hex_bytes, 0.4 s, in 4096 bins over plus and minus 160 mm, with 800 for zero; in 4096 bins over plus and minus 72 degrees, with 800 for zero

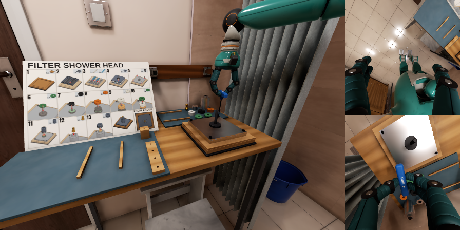R 201 101 497, -2 100 0, -100 -2 8, 10, tips 0 -14 145, 12 12 146, -12 15 146. L -298 -138 -91, 5 100 6, 59 -7 81, 126, tips 0 75 145, 12 -74 147, -12 -74 147. Base. Head -52 22. Camera 252, 0 37 93, 100 0 0

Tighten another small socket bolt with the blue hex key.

7D88288008017FDCD3FFF800800800800800800800800800800800800800800800000800800800800800800800800800800800800800800
